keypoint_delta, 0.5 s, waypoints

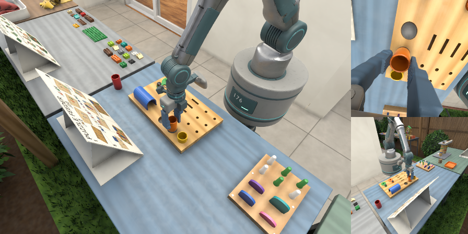R 10 646 508, 2 100 0, 76 -1 64, 41. Base. Camera 729, 1 78 63, 100 -1 0

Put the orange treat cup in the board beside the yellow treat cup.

R500510500505499503496500496 B500500500
